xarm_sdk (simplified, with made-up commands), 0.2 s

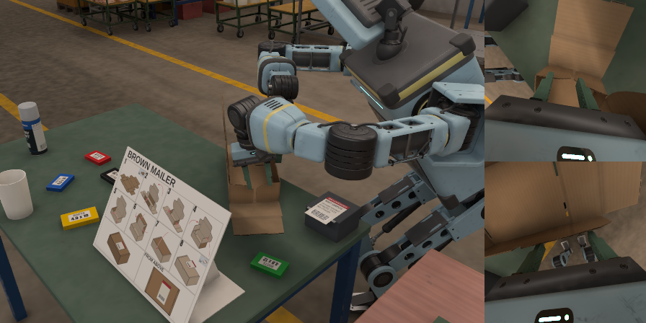R 440 -51 59, 6 0 -100, -11 -99 -1, 83. L 526 134 71, -18 0 -98, 98 -8 -18, 44. Base. Camera 711 1143 727, -12 -86 -50, -99 14 0
right.set_servo_cartesian([439.6, -50.7, 58.5, -179.7, -3.6, -6.5])
right.set_gripper_position(641)
left.set_servo_cartesian([526.3, 134.0, 71.0, -169.9, 0.7, 85.4])
left.set_gripper_position(341)
base.move(0.0, 0.0, 0.0)

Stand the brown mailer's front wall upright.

right.set_servo_cartesian([429.6, -97.6, 48.5, -180.0, -2.0, -5.4])
left.set_servo_cartesian([528.1, 136.4, 54.9, -168.7, -0.1, 85.5])
left.set_gripper_position(355)
